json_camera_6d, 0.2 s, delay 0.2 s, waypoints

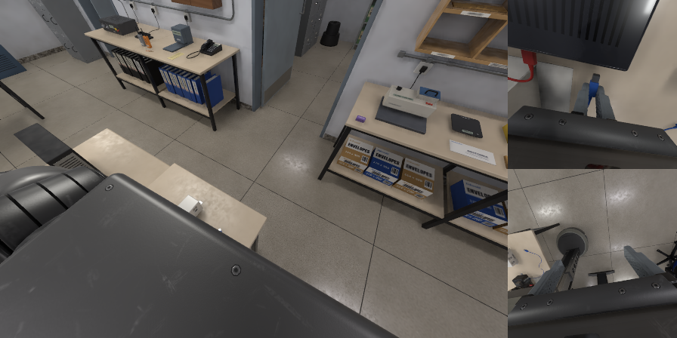R 537 101 112, 0 58 81, 88 39 -28, 110. L -404 439 625, 7 61 79, 54 -68 49, 14. Base. Head 29 54. Camera 826, 0 -58 -81
{"right": {"position": [0.537, 0.101, 0.112], "rotation": [0.479, -0.714, 0.511, 0.878, 0.390, -0.278], "gripper": 0.110}, "left": {"position": [-0.404, 0.439, 0.625], "rotation": [-0.837, -0.393, 0.382, 0.543, -0.684, 0.486], "gripper": 0.014}, "base": [0.000, 0.000, 0.000], "head": [0.499, 0.949]}

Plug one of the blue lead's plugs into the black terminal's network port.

{"right": {"position": [0.537, 0.101, 0.112], "rotation": [0.480, -0.713, 0.511, 0.877, 0.390, -0.279], "gripper": 0.110}, "left": {"position": [-0.422, 0.446, 0.628], "rotation": [-0.849, -0.426, 0.313, 0.529, -0.694, 0.488], "gripper": 0.007}, "base": [0.000, 0.000, 0.000], "head": [0.498, 0.949]}
